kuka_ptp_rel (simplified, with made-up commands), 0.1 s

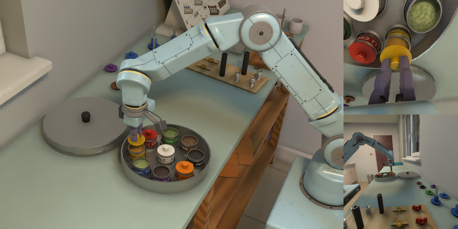R joints -11 38 20 86 -33 69 15, 584 220 87, 0 0 -100, 0 100 0, 14. Torso joints 431. Camera 77 1107 920, 33 -73 -59, -89 -44 5

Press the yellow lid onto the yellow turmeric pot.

PTP_REL {A1 -0.02, A2 0.11, A3 -0.01, A4 -0.14, A5 -0.03, A6 0.07, A7 -0.04}
GRIP(0.5)
